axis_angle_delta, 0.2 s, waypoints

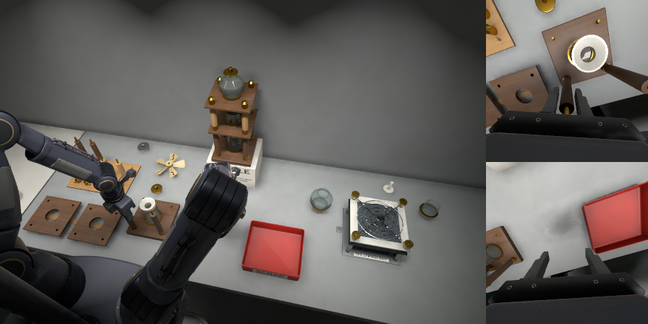R 382 -278 981, 1 0 -100, -23 -97 0, 72. L 355 77 917, 0 0 -100, -39 -92 0, 30. Base. Camera -119 -472 1887, 63 15 -77, 21 -98 -2

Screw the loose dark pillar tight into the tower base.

right position: 0.0 0.0 0.0
left position: 0.0 0.0 0.0; rotation: 0.00 -0.01 1.00 28.6
base: 0.0 0.0 0.0
